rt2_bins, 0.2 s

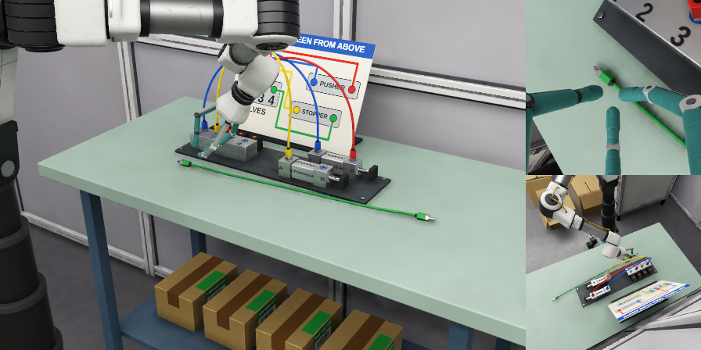R 537 -149 57, -1 61 -79, 2 -79 -61, 18, tips 0 -20 199, 11 7 200, -12 6 199. Base. Camera -763 -1052 759, 78 44 -44, 48 -88 -3

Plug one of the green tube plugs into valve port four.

0 128 128 128 129 128 127 229 128 128 128 128 128 128 128 128 128 128 128 128
